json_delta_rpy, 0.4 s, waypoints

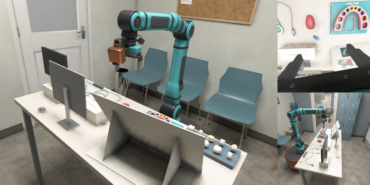R 588 -80 276, 0 0 -100, 0 100 0, 110. Base. Camera 1334 379 569, -80 -42 -42, -49 87 7

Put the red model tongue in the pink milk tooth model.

{"arm": {"position": {"x": -8.1, "y": -4.9, "z": -12.1}, "rotation": {"roll": -0.1, "pitch": -3.9, "yaw": -1.0}, "grip": 0.92}}
